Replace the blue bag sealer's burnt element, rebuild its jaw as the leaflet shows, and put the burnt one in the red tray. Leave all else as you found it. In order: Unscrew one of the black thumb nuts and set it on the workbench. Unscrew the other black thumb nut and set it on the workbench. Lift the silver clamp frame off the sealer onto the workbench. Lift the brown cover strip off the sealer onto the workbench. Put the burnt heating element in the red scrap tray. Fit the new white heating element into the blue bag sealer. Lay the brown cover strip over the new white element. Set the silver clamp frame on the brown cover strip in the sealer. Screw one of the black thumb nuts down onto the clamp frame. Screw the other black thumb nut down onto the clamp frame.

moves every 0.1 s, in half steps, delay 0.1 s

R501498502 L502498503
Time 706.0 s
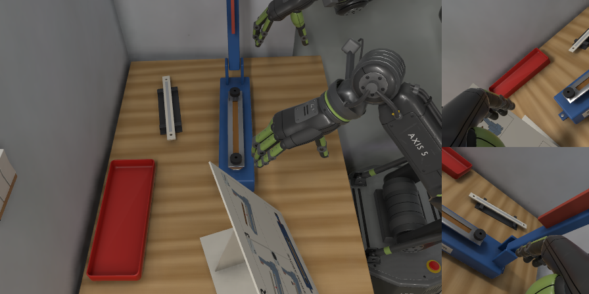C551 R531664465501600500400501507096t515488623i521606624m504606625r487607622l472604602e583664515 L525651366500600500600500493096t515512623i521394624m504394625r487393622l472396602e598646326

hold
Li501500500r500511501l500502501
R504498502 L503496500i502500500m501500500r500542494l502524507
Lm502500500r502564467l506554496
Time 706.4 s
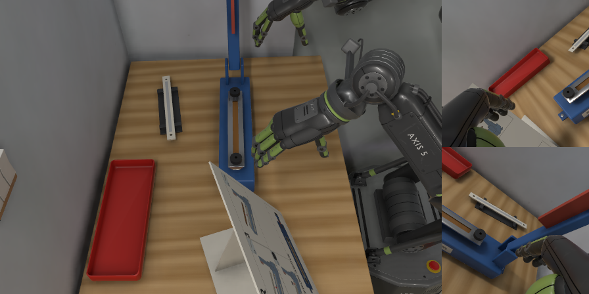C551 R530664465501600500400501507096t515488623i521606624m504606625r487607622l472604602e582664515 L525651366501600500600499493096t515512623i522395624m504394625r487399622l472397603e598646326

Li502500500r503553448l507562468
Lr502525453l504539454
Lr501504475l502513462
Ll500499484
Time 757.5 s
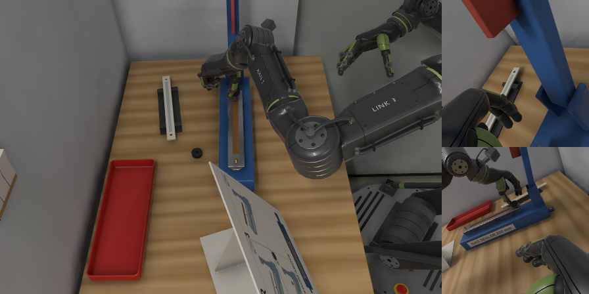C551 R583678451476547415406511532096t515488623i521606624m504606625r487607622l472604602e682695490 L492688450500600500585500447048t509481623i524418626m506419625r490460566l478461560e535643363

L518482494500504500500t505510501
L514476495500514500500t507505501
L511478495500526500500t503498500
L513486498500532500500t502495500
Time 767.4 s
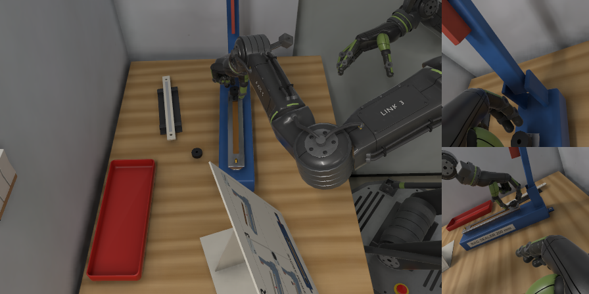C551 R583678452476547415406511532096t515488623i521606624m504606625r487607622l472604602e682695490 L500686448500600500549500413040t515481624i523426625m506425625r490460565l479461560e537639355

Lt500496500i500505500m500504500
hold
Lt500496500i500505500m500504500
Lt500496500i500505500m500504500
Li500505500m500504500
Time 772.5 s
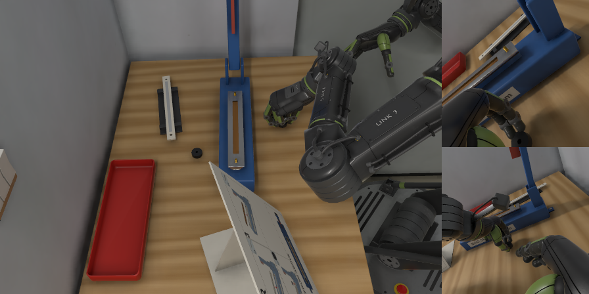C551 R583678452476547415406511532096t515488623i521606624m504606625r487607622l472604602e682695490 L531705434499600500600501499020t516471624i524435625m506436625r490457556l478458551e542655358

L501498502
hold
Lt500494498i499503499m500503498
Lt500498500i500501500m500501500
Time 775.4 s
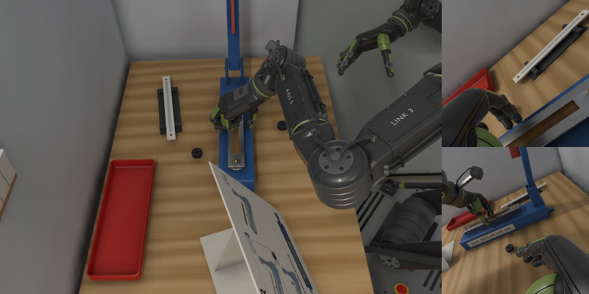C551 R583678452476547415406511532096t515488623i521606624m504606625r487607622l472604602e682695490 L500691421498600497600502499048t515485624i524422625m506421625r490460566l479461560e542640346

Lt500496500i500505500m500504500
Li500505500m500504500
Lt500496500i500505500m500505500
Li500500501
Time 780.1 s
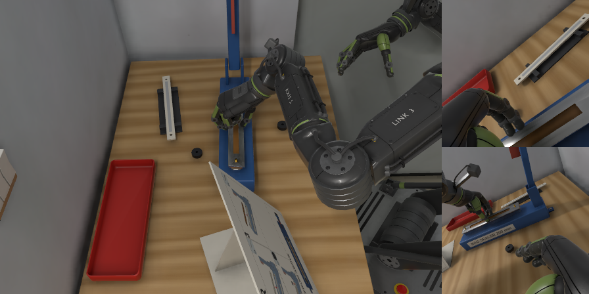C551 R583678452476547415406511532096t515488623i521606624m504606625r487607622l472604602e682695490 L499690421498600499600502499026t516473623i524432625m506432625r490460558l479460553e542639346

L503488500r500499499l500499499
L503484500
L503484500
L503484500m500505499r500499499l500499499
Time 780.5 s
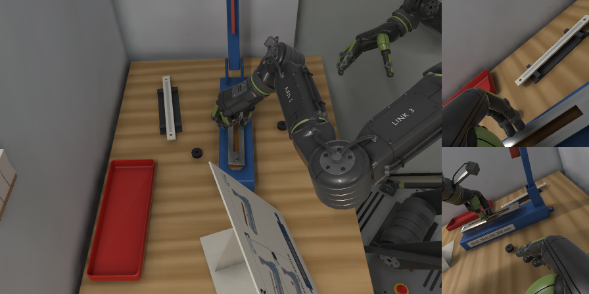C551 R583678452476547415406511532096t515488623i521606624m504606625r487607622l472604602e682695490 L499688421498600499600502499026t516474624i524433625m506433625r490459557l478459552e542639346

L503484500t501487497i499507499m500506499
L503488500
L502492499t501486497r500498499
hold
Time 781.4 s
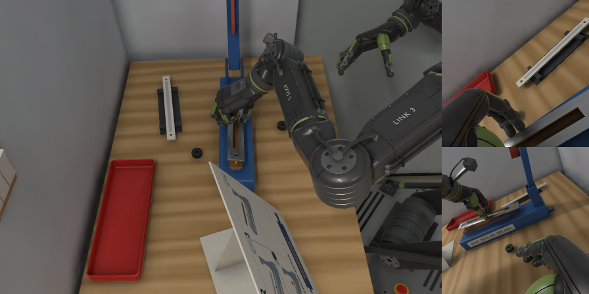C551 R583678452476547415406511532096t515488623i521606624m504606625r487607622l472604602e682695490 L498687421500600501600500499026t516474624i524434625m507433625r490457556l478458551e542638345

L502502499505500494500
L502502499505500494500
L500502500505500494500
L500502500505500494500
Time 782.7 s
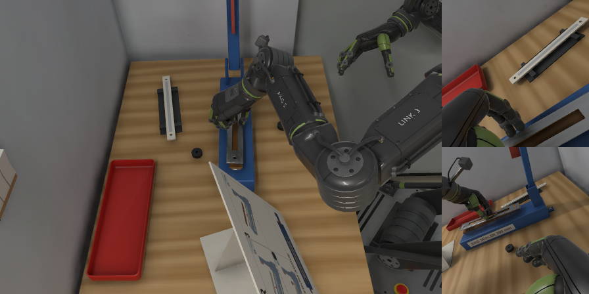C551 R583678452476547415406511532096t515488623i521606624m504606625r487607622l472604602e682695490 L498688421509599508600491498026t515474624i524434625m507434625r490457556l478458551e543636343

L504494502500498500500
L506496501
L504498499501498502500t501487496i499506498m499508497
L504502499503498500500
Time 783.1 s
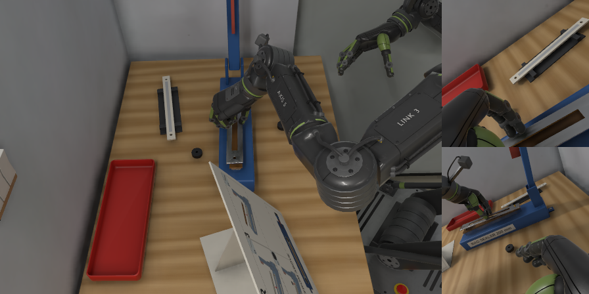C551 R583678452476547415406511532096t515488623i521606624m504606625r487607622l472604602e682695490 L498688421509599509600491499022t515473624i523437625m507434625r490457556l478458551e543636343

L502506499504500499500
L502508499504500499500
L503510498504500499500
L503512498504500499500
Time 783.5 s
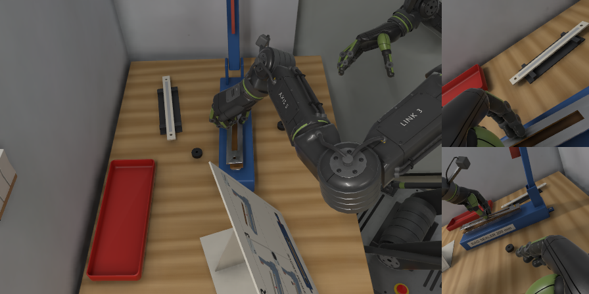C551 R583678452476547415406511532096t515488623i521606624m504606625r487607622l472604602e682695490 L498688421508599512600492499020t515473624i522441623m506434625r490457556l478458551e544636342

hold
hold
L503502500500500500500t501489497i500499500m500507498
L503494500498500501500t501496499i501494502m500501500r499501502l500501501
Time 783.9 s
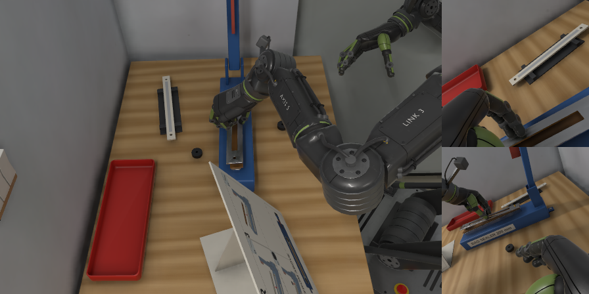C551 R583678452476547415406511532096t515488623i521606624m504606625r487607622l472604602e681695490 L498688421508599514600492499020t515473623i522441623m506434625r490457556l478458551e544635341

L502492503487500507500t500509501i501483503m500491501r500502506l501501503
L505494506477502512500t500517501i501477502m500483500r500504507l501503506
L509496509472502513500t499519501i501481500m500482500r500502508l501502507
L509496506474502512500t500512500m500489499
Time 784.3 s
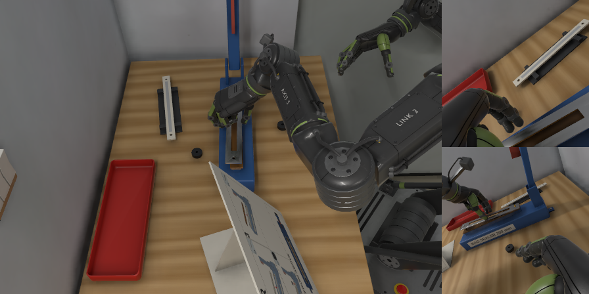C551 R583678452476547415406511532096t515488623i521606624m504606625r487607622l472604602e681695490 L498687421503600502600498498046t515483624i523422626m506422626r490460562l479461555e543637344

L505496504483502507500t500505500m500497500
Li500499500l500500501
L502498499498500501500l500500501
hold
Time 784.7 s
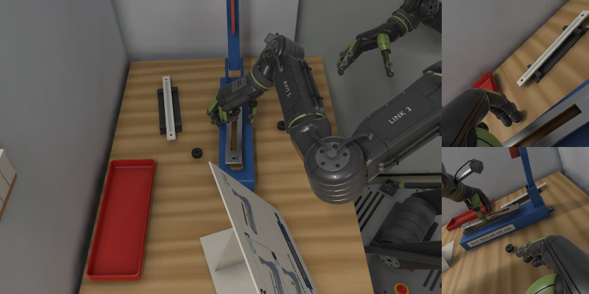C551 R583678452476547415406511532096t515488623i521606624m504606625r487607622l472604602e682695490 L499687421498600492600501497060t515491624i524416625m506416625r490460566l479461559e541640349

hold
L501504502t500495500i500505500m500505500
L500510500501502502500
L502510499t500495500i500505500m500505500
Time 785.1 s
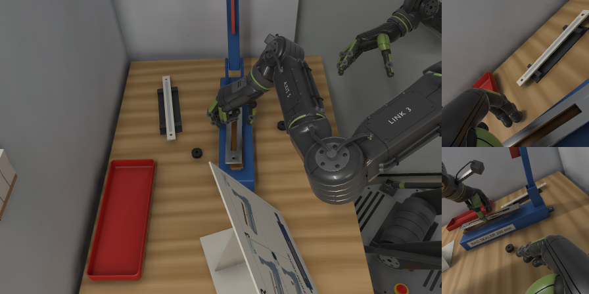C551 R583678452476547415406511532096t515488623i521606624m504606625r487607622l472604602e682695490 L499688421498600492600502497056t515489624i524418625m506418625r490460566l478461560e541640349

L503508498t500496500i500505500m500505500
L503504500t500496500i500505500m500505500
Lt500496500i500505500m500505500
Lt500496500i500505500m500505500
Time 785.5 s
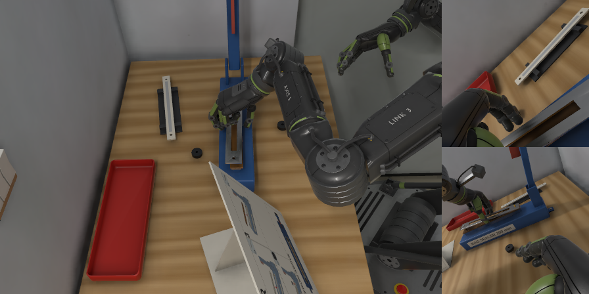C551 R583678452476547415406511532096t515488623i521606624m504606625r487607622l472604602e682695490 L499690421498600492600502497045t515484624i524424625m506424625r490460566l478461560e541641348

Lt500496500i500505500m500505500
L503498500t500496500i500505500m500505500
Lt500496500i500505500m500505500
Lt500499500i500501500m500501500
Lt500494499i499502500m500503499r500500499l500500499
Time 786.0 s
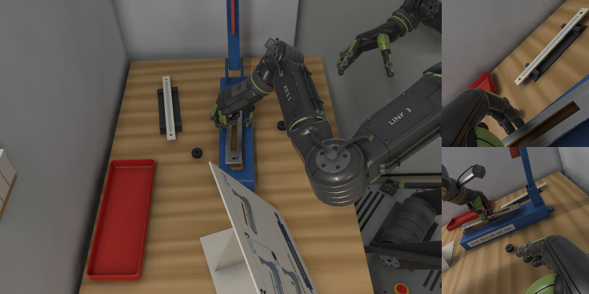C551 R583678452476547415406511532096t515488623i521606624m504606625r487607622l472604602e682695490 L498690421497600492600502497035t515480625i524430626m506430626r490460566l478461560e541641348

Lt501488498i499504499m500505498r500500497l501500497
Lt501485497i499506498m500507497
Li499507498r500500497l501499497
Lt501485497i499508499m500508498r500500497l501499497
L501494502i499508499
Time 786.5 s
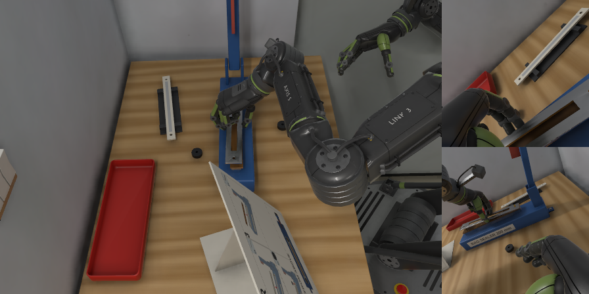C551 R583678452476547415406511532096t515488623i521606624m504606625r487607622l472604602e682695490 L499690421497600492600502497033t515479624i524430625m506430625r490460563l479461557e541641348

L501492502503500500500r500500497l500500498
L503490500r500499497l500500498
L503488498504500502500
L502486499506500501500r500499498l500499498
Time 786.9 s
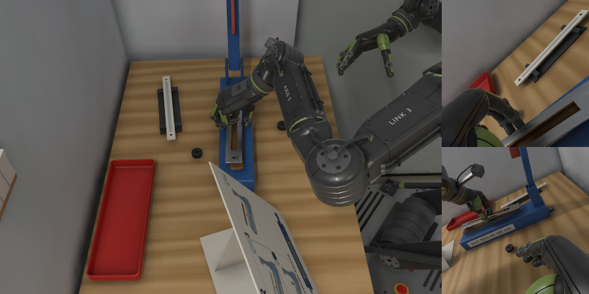C551 R583678452476547415406511532096t515488623i521606624m504606625r487607622l472604602e682695490 L499689421498600494600502496033t515479624i523431626m507431626r490460559l479460554e541641348

L502486499506500501500
L503488500504500499500
L503490500r500499499l500499499
hold
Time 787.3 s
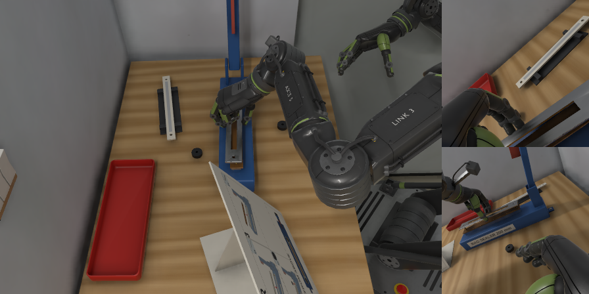C551 R583678452476547415406511532096t515488623i521606624m504606625r487607622l472604602e682695490 L498687421497600497600503497033t515479624i523431626m507431626r490459557l479459552e542639346

hold
Lr499499499
L503492500
L495478504e496488501
L485468506
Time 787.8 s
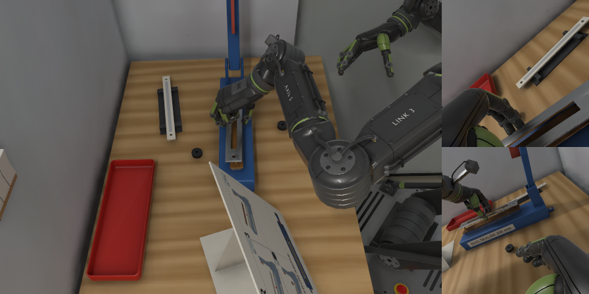C551 R583678452476547415406511532096t515488623i521606624m504606625r487607622l472604602e682695490 L498687421498600497600502497033t515479624i523431626m507431626r490458556l478458551e542639346

L461492511496500501500
L443526517494498502500
L432546522494498502500
L429554522493498500500
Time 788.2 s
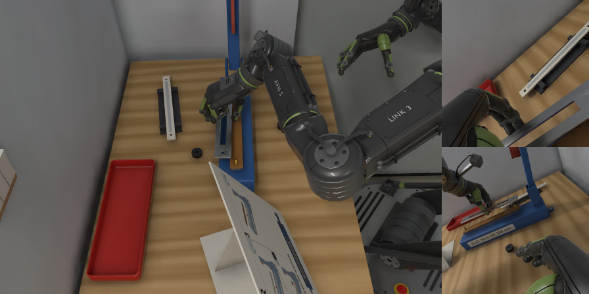C551 R583678452476547415406511533096t515488623i521606624m504606625r487607622l472604602e682695490 L490686423497600495600502497033t515479624i523431626m507431626r490458556l478458551e539640351

L432558519
L443560517497498502500
L467554509497500502500
L491544504
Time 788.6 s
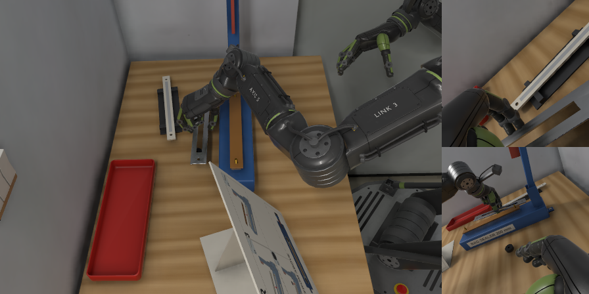C551 R583678452476547415406511532096t515488623i521606624m504606625r487607622l472604602e682695490 L476700426498600491600502498033t515479624i523431626m507431626r490458556l478458551e537647362

L502522499
L504504499
L503496500
hold
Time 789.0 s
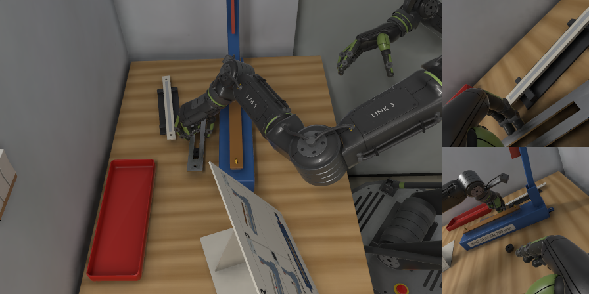C551 R583678452476547415406511532096t515488623i521606624m504606625r487607622l472604602e682695490 L474706427498599490600502498033t515479624i523431626m507431626r489458556l478458551e537650364

hold
hold
Lt500492499i500504499m500504499
L503494500t500501500i500501500m500501500
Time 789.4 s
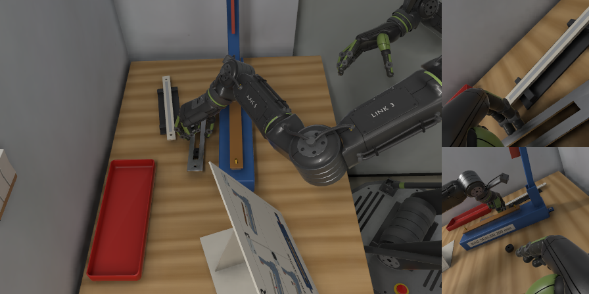C551 R583678452476547415406511532096t515488623i521606624m504606625r487607622l472604602e682695490 L474706427498599490600502498033t515479624i523431626m507431626r490458556l478458551e537650364

L503492500t500502500i500498500m500498500
L503486500t500504500i500495500m500496500
L504458499t500508500i500488500m500488500r500501502l500501501
L508432497t500507500i500490500m500490500r501503503l500501504e490472490
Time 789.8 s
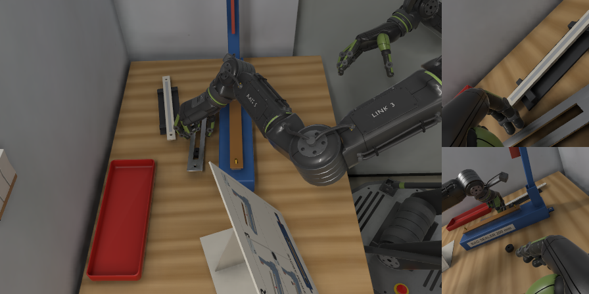C551 R583678452476547415406511532096t515488623i521606624m504606625r487607622l472604602e682695490 L474704427498599490600502498040t515482625i524427626m507428626r490458556l478458551e537649364

L521426495t500504500i500494500r500502506l500501503e493468480
L539438489503498500500r500501504l501501505
L564454483506498498500t500499500m500500499r500500503
L587470477508500497500r500500502l500500503
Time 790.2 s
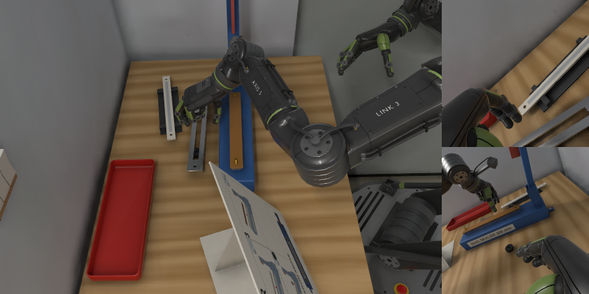C551 R583678452476547415406511532096t515488623i521606624m504606625r487607622l472604602e682695490 L480690425497600492600503499054t515488625i524419626m507419626r490460562l478460556e537644359

L596482475509500499500r500500502l500500502
L590494477507498500500r500500502
L558518485r500500502
L525534497r500500502l501500501
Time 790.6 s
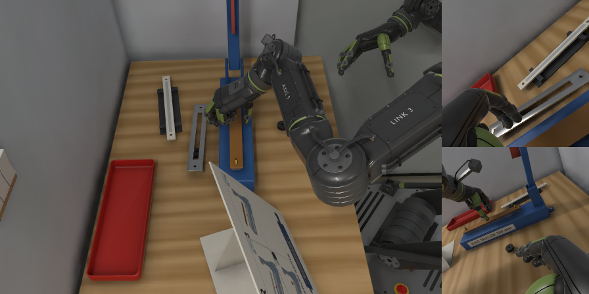C551 R583678451476547415406511532096t515488623i521606624m504606625r487607622l472604602e682695490 L498688421497600498600503499053t515487625i524419626m507419625r490460564l478460558e541640348

L507528503
hold
Ll500501501
hold
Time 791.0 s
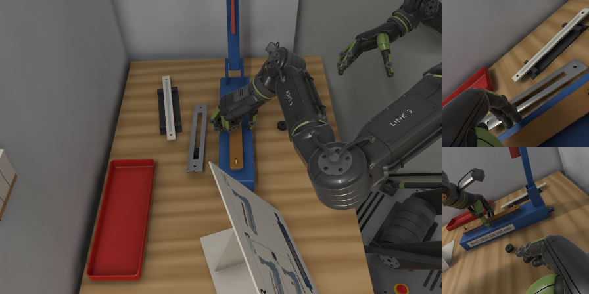C551 R583678452476547415406511532096t515488623i521606624m504606625r487607622l472604602e682695490 L500693421498600497600502500053t515487625i524419626m507419625r490460566l479460559e542641347

Lt500495500i500505500m500505501
L502498499502502499500
L500498500i500505499m500505500
Lt500495500i500506500m500506500
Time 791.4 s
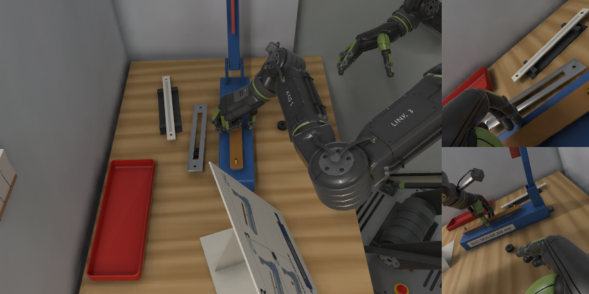C551 R583678452476547415406511532096t515488623i521606624m504606625r487607622l472604602e682695490 L500692421498600498600502499045t515483625i524424626m507423626r490460566l479461560e542641346

Li500505500m500506500
Lt500495500i500505500m500505500
Lt500495500i500506500m500506500
Lt500495500i500506500m500506500
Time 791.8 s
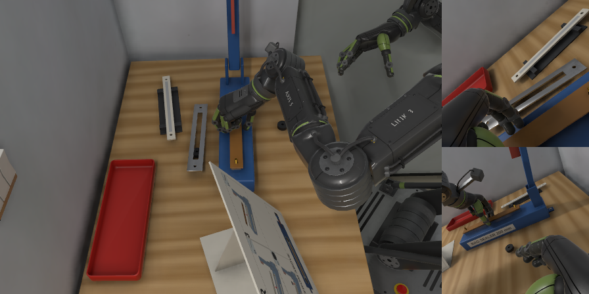C551 R583678452476547415406511532096t515488623i521606624m504606625r487607622l472604602e682695490 L499692421498600498600502499034t515478625i524430625m507430626r490460566l479461560e542640346

L503498500t500495500i500505500m500506500
Lt500498500i500506500m500503500
Lt500495499i500502499m500502499l500500499
Lt500491498i499504499m499504498r500499498l500499498
Lt501486496i499505498m499506497r500500497l501500497
Lt501487497l501499497
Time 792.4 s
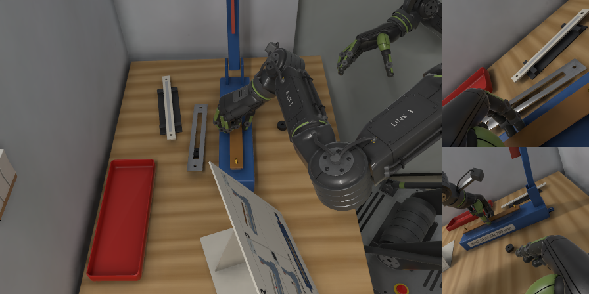C551 R583678452476547415406511532096t515488623i521606624m504606625r487607622l472604602e682695490 L499693421498600498600502499027t515475625i524434626m507434626r490460565l478461559e542641346

Lt501487497i499507498m500507498r500500497
L503496500r500500497l501499498
L503494500503500500500l500500498
L501492502r500500497l500500498
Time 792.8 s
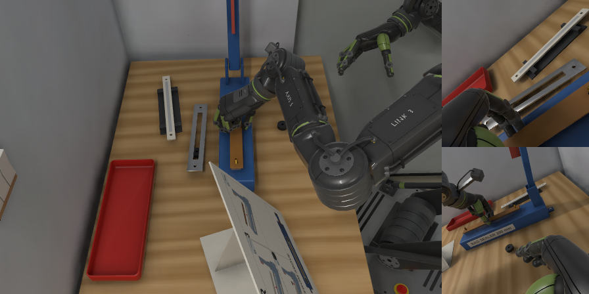C551 R583678452476547415406511532096t515488623i521606624m504606625r487607622l472604602e682695490 L499693421498600498600502499025t515474624i523434625m506434626r490460562l479460556e542641346

L503490500
Lr500499497l500499498
L502494499
hold
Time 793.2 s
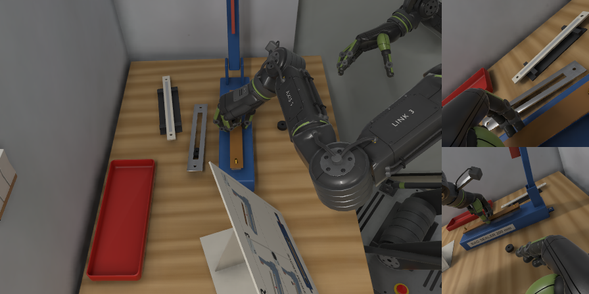C551 R583678452476547415406511532096t515488623i521606624m504606625r487607622l472604602e682695490 L499692421498600499600502499025t515474624i523434625m506434626r490460559l479460554e542640346

Lr500499498l500499498
hold
L501496502
L498496501r499498499
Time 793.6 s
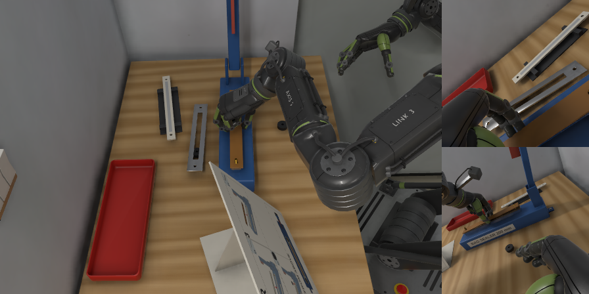C551 R583678452476547415406511532096t515488623i521606624m504606625r487607622l472604602e682695490 L499691421498600499600502499025t515475624i523434625m506434626r490459556l478458551e542640346

L500492503497500500500
L501488502
L503490500497500500500
hold
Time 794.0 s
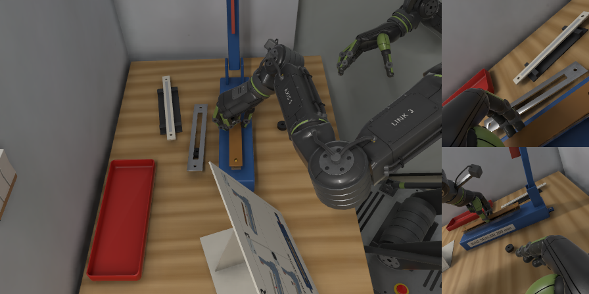C551 R583678452476547415406511532096t515488623i521606624m504606625r487607622l472604602e682695490 L499690421499600498600501499025t515475625i523434625m506434626r490457556l478458551e542640346

hold
hold
L501492502498500501500
L502488503
L504484502
